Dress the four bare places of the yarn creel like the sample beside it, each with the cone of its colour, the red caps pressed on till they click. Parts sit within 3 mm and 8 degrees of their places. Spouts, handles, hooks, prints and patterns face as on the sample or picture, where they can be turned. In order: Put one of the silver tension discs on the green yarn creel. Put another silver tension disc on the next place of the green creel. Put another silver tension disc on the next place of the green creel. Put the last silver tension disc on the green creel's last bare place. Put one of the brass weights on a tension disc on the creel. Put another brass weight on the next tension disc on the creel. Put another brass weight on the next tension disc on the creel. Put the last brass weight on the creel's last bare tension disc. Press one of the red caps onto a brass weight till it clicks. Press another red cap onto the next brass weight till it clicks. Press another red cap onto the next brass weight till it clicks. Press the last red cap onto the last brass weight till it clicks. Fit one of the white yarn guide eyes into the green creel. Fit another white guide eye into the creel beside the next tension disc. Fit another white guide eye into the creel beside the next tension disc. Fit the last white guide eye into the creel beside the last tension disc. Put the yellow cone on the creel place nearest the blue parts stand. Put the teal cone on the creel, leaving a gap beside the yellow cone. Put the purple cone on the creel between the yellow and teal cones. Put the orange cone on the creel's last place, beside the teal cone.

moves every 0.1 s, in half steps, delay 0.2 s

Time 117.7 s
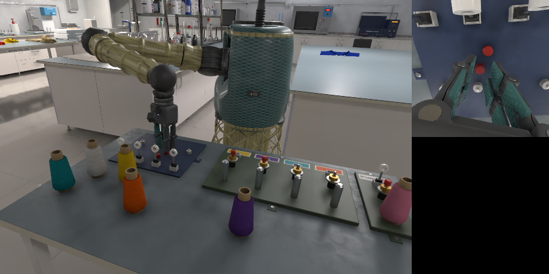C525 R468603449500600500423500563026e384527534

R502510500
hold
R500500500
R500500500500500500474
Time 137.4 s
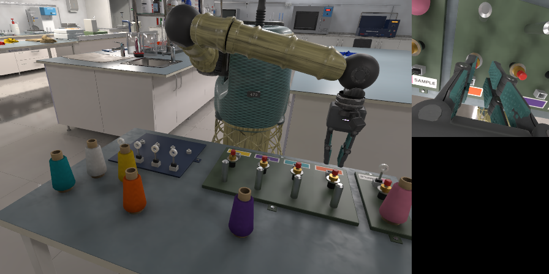C525 R591584406500600500409500541022e484507455

R392496518502538500500
R394496518502538500500
R394496518502538500500
R392496518502536500500
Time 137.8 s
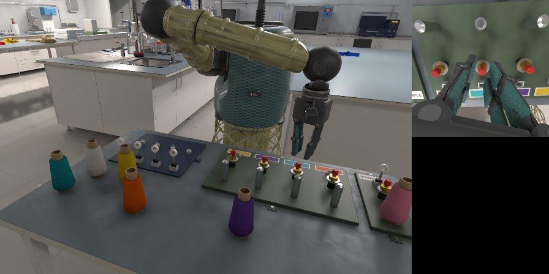C525 R569582410500600500424500565022e465502462

R392498518500536500500e415492548
R394498518500538502500e417496551
R394496518501538502500
R395494516502538500500
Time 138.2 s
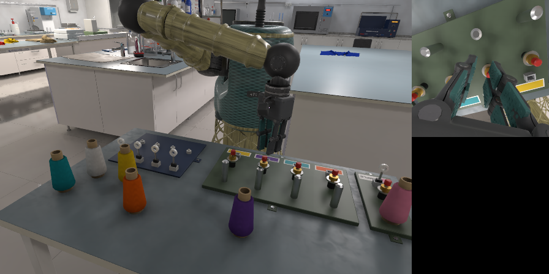C525 R545582414500600499445501583022e445499472

R395496516502538500500
R394496518500536500500
R394498518500536500500e428506562
R394496518501538502500e432510563
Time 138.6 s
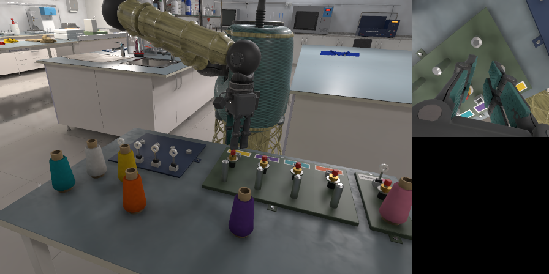C525 R522581417500600500471500596022e428498484

R395498516501538502500e436510564
R395498516500536500500e439510567
R397496517500536500500e443510568
R405504517501538502500e452516558
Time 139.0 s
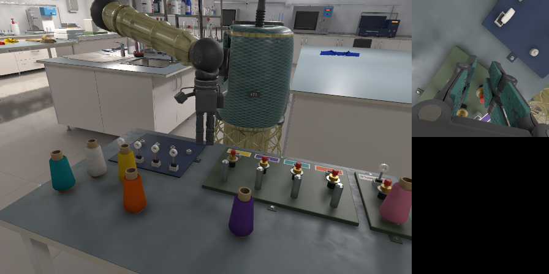C525 R499580421500600500498500600022e413500499

R418512514501536502500
R449520507500530502500
R476524504500522500500
R496516501502512500500
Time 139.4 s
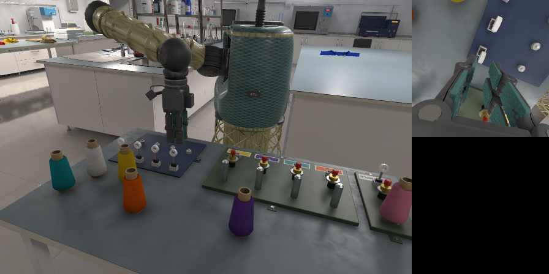C525 R480582424500600500525500597022e401503512

hold
hold
hold
hold
